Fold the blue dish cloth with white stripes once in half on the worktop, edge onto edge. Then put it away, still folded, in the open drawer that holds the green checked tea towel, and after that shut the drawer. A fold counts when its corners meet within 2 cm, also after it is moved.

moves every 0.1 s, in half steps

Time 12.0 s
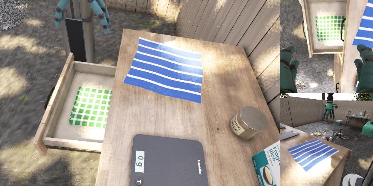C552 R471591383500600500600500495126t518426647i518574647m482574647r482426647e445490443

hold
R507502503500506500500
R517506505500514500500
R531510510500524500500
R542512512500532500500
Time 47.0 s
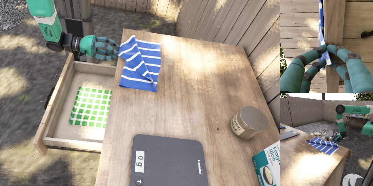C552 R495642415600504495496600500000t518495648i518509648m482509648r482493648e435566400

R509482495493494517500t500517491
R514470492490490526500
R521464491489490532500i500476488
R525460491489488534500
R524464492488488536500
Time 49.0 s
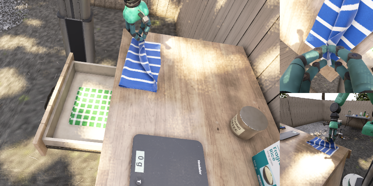C552 R521622422530595511420531448000t519497647i518510648m482509648r482494648e470501446

R528508515481492531500
R528512515481492533500
R528512515481490533500
R526512515481490533500
R525512512481492531500r500524487
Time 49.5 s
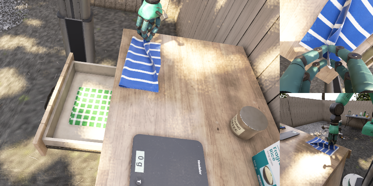C552 R527624426503600497420501439000t518497647i518510648m482509648r482494647e483505456

R527514513481492531500
R527514513481492533500
R523512511482492529500
R520508510485492522500
R510504506491496512500
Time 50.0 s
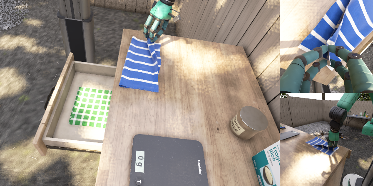C552 R533628429478595479429470436000t518497647i518510648m482509648r482495647e496515463

hold
hold
hold
R495504507498500506500
R493506512494500510500
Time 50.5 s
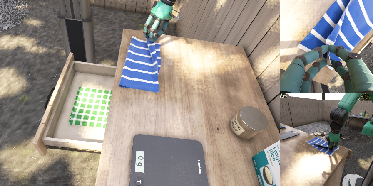C552 R532628429476595478430467437000t519497646i518510648m482509649r482495647e497516464

R499510514490500513500
R508516512489500513500
R516522508488500515500
R519524505486500514500
R517522505489500513500
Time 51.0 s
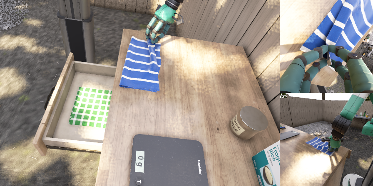C552 R535633432464587468435451442000t518497646i518510648m482510649r482495647e504525469

R515516506492500510500
R508510501493500506500
hold
R500500500
hold
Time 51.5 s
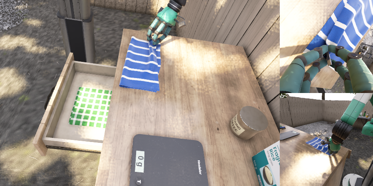C552 R536634432460585464437447443000t518497646i518510648m482510649r482495647e508530471

R502500501
R506500500
R512500498
R514500497
R514500497502500501500t500513493i500476488r500523488
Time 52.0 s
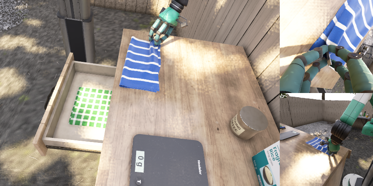C552 R539634432460585465437447443000t518497646i518510648m482510649r482495647e508532471

Rt500506496i500484492m500482491r500514492
R503500499t500492499i500499496m500499496r500498497
Rt500483500i500510498m500510498r500486499
Rt500482501i500513499m500512499r500484500
Rm500512500r500485501
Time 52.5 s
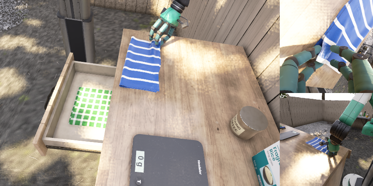C552 R539634432460585465437447443022t519481646i518518646m482518647r482483646e509533470

Rt500496500i500505501m500506500r500493500
Rm500502500r500498500
hold
hold
R507492505t500487500i500513500m500513500r500488500
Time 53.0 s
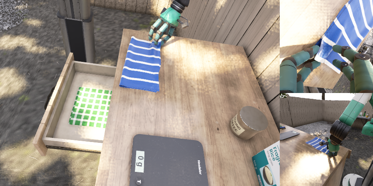C552 R539634432460585465437447443027t519478646i518521647m482522646r482478646e509533470

R513486511t500483500i500517500m500517500r500484500
R519478518
R521474519500498500500t500497500i500504500m500504500r500496500
R519470512503494497500t500490500i500511500m500511500r500489500
R514470503506490496500t500479500i500522500m500521500r500478500
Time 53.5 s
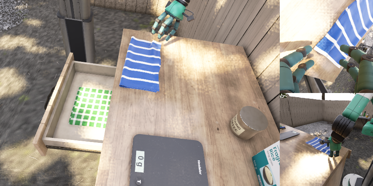C552 R544628435462586465438449440065t519459647i518540647m482540647r482460647e509531473

R503468493513482494500t500478500i500523500m500523500r500477500
R496466483518476492500
R490470477520472488500
R486476471520472488500
R480486462519474490500
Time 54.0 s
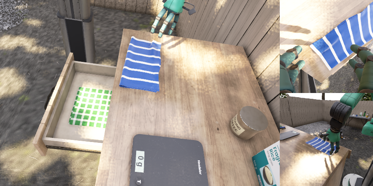C552 R543621431475593471449463422103t519440647i518560647m482560647r482441647e501519469

R473494453518476492500
R466504444519476490500
R461508440520474488500
R458512436520472488500
R457512434519470490500
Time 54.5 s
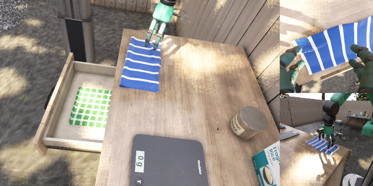C552 R534622415491599486469483406103t519440646i518560647m482560647r482441647e491513456

R459514434519470490500
R460514439519472490500
R467518448516476491500
R478522463514482492500
R488526480508490497500
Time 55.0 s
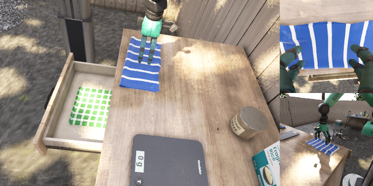C552 R526627402500600499489499401103t519440646i518560647m482560647r482441647e483515442

R492530488503496499500
R496534494
R498538499
R502534501
R502526501
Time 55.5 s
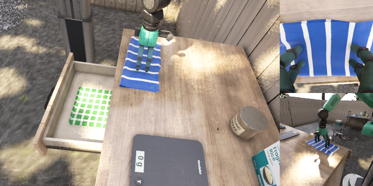C552 R525636401500600500490500401103t519440646i518560647m482560647r482441647e484521439

R500514500
hold
hold
R500500500
hold
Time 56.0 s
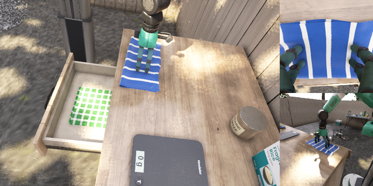C552 R525637401500600500490500401103t519440646i518560647m482560647r482441647e485522438

R500502500
R500504500
R500506500
R502506501
R503506499500508500500
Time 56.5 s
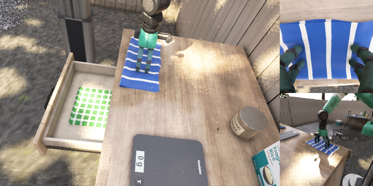C552 R525638401500600500489500401104t519440646i518560647m482560647r482440646e485523438

R505506498500518500500
R509504495500528500500
R510504495500534500500m500499500
R511504494500538500500i500500499
R511504494500540500500
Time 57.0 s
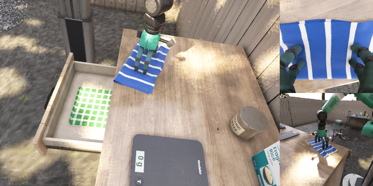C552 R527638400500600499462500407103t519440646i518560647m482560647r482440646e486524438

R511506494500540500500
R511504494500540500500
R513504494500538500500
R513506494500538500500
R511506494500540500500
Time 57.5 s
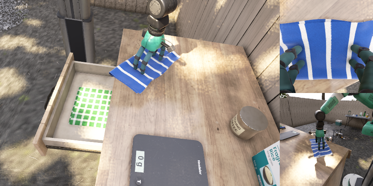C552 R530638398500600500433500425104t519440646i518560646m482560646r482440646e487527438

R511504494500540500500
R511504494500540500500i500500501r500500501
R511504494500538500500
R510506495500538500500
R509506495500540500500
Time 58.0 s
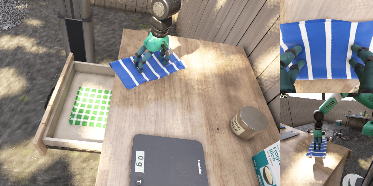C552 R533638397500600500412500453104t519440646i518560647m482560646r482440647e488530437

R502506494500540500500
R497504492499540502500
R490504494499540502500
R483506493500538500500
R478504491500538500500r500501500
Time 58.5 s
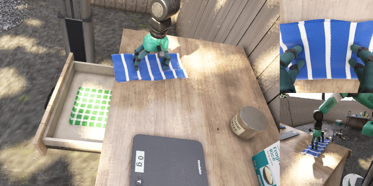C552 R531638395500600500401500485103t519440646i518560647m482559647r482439647e487530436

R475504492500538500500
R479504494500534500500
R483504495500526500500
R490504498500514500500i500501499m500501500r500502499
hold
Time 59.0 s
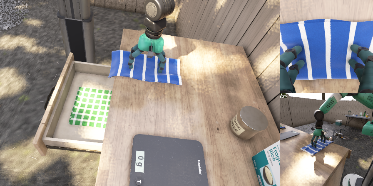C552 R527638394500600500400500507103t519440646i518560647m482560647r482440647e485528435

hold
hold
R496492500500500496500
R493480502500500494500t500506500i500492501m500494500r500508501
R487468499500502489500t500512500i500486501m500488500r500514501
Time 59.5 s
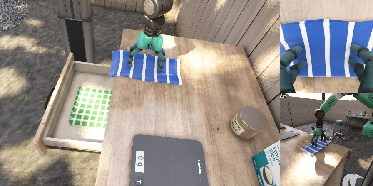C552 R527635394503600500400503507097t519443646i518557646m482557647r482445646e484525435

R483464500500500483500t500511500m500488500r500514500
R477468498501500475500t500508500i500488500m500488500r500512500
R470478499506502468500t500504500i500489500m500488500r500512500
R467484498508502464500t500504500i500488500m500488500r500512500
R463488496508502464500t500506500i500488500m500488500r500511500
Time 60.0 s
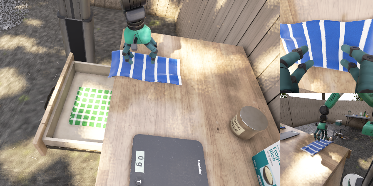C552 R520628393529596503405528509067t519455646i518538647m482539647r482464646e472514433

R461490495506502464500t500508500i500495500m500490500r500505500
R463490496506502464500t500511500i500495500m500495500r500504500
R463492496508502464500t500508500i500499500m500499500r500501500
R463492496508502464500i500489498m500491498r500510498
R463494496506502464500t500504500i500497500m500498500r500501500
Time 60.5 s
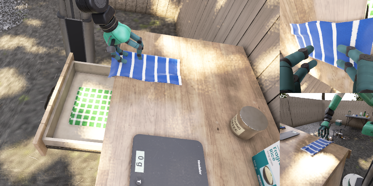C552 R511626393558581508419556514046t519467646i518528646m482528646r482472646e458511426

R465496497506502464500t500505499i500494499m500494499r500506499
R462498498503502465500t500511498i500489497m500488498r500511498
R458500497498502467500t500501500i500502500m500502500r500497500
R449502497491502468500m500505501r500494501
R441508496486502471500i500508502
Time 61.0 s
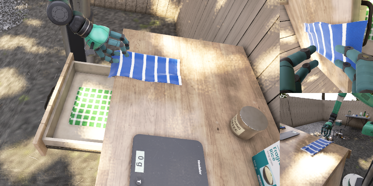C552 R501625392578562506438577515038t519472646i518526646m482526646r482474646e444516417

R437512497481504471500m500504501
R439520497482504469500
R444528500483504467500
R451536498485502466500
R461544495490502466500
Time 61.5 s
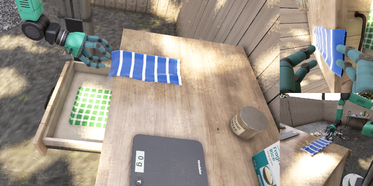C552 R485631390594535495465594503043t519470646i518530647m482530647r482470646e428532407

R471550497495500464500
R477556499499500465500
R481556499498500467500
R487548499498500473500
R491534501499500480500
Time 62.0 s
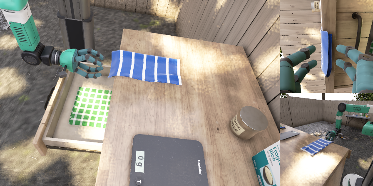C552 R480643390600507494493600501043t519470646i518530647m482530647r482470646e418562400

R496516500500500489500
R498506499
hold
hold
R508500501
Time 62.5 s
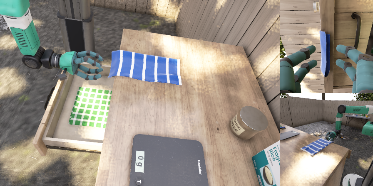C552 R480645390600504494496600501044t519470646i518530647m482530647r482470646e418567399

R519500501
R530502499
R540502496
R544500498500498500500
R542500497
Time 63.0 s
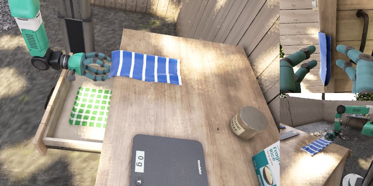C552 R488645390600504495496600501043t519470646i518530647m482530647r482470646e425567399

R533500498
R522500498t500504500i500495500m500495500r500504500
R513498501
R504494500t500504500i500495500m500495500r500504500
R500494500t500504500i500495500m500495500r500504500
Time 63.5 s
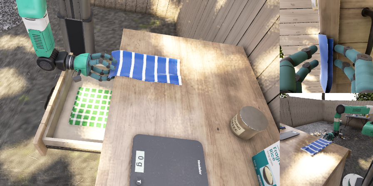C552 R494644389600504495496600501035t519474646i518525647m482525647r482474646e430567400

R500494500t500504500i500495500m500495500r500504500
R500494500t500504500i500495500m500495500r500504500
R500492500t500504500i500495500m500495500r500504500
R500492500t500504500i500495500m500495500r500504500
R500494500t500504500i500495500m500495500r500504500
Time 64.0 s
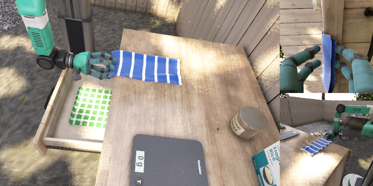C552 R494642389600504495496600501021t519481646i518517647m482518647r482480646e430565400

Rt500504500i500495500m500495500r500504500
Rt500504500i500495500m500495500r500504500
Rt500504500i500495500m500495500r500504500
Rt500504500i500495500m500495500r500504500
Rt500504501i500495500m500495500r500504501
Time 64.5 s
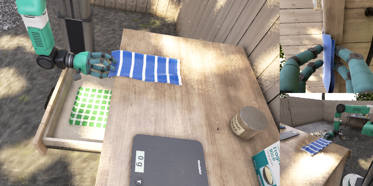C552 R494642389600504495496600501009t519486646i518511647m482511647r482485646e430565400

Rt500504501i500495500m500495500r500504501
Rt500505500i500495500m500494500r500505500
Rt500506500i500495500m500494500r500506500
Rt500506500i500494500m500494500r500506500
Rt500507499i500493499m500494499r500507499
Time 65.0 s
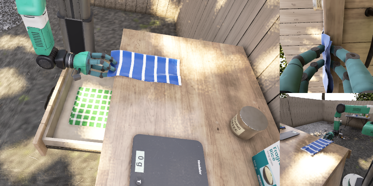C552 R493642389600504495496600501000t519491649i518507648m482506648r482489648e430565400

R500500500t500503499i500497499r500509499
Rt500506498i500494498m500495498r500506498
R503498499499500502500t500511495i500487494m500487494r500513494
R503488499500500506500t500516492i500479489m500479489r500520489
R503476497499500513500t500519490i500475486m500475486r500525486
